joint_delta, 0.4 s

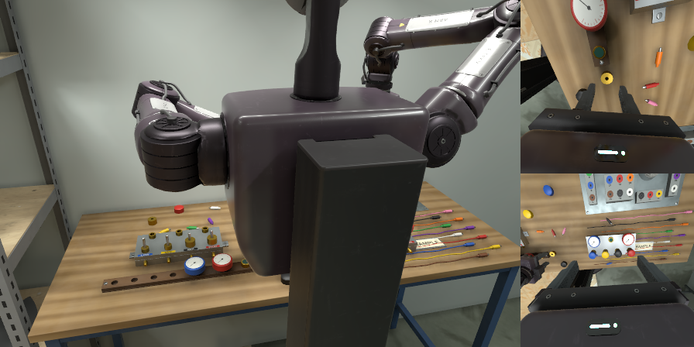R joints -13 132 26 117 -75 39 137, 404 -316 342, 0 0 -100, 0 -100 0, 110. L joints 94 12 -112 116 -69 -6 87, 319 6 81, 0 0 -100, 97 -26 0, 44. Torso joints 776. Base. Camera -478 201 673, 89 -19 -42, -21 -98 1

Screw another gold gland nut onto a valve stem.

R502500500499499501498500 L464491476471522466493500 B500500500
